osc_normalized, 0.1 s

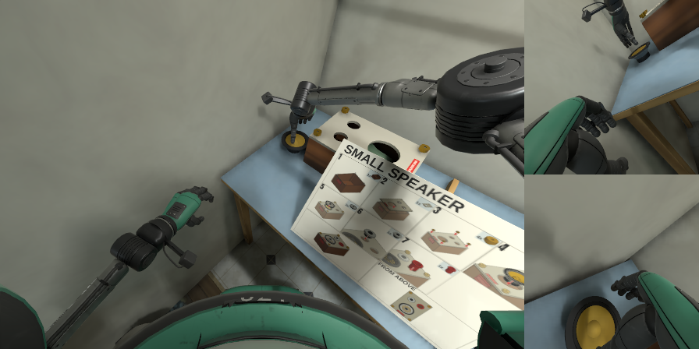R 664 -130 86, 0 -1 -100, 96 -26 0, 95, tips 15 -8 124, 21 101 126, 4 102 126, -13 102 122, -28 100 104. L 369 166 37, 39 -15 -91, -84 35 -41, 46, tips 15 -17 124, 21 -77 125, 4 -77 125, -13 -77 121, -27 -79 109. Base. Head 0 50. Camera 107 -11 571, 59 1 -81, 0 -100 -1

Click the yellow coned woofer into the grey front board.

[-0.002, 0.000, -0.008, 0.001, 0.001, -0.017, -1.00, 0.000, -0.033, -0.016, 0.000, 0.036, -0.019, 0.000, 0.029, -0.018, 0.000, 0.023, -0.017, -0.003, 0.033, -0.026, 0.000, 0.000, 0.000, 0.000, 0.000, 0.000, 0.04, 0.000, 0.000, 0.000, 0.000, 0.000, 0.000, 0.000, 0.000, 0.000, 0.000, 0.000, 0.000, 0.000, 0.000, 0.000, 0.000, 0.000, 0.000, 0.000, 0.000]
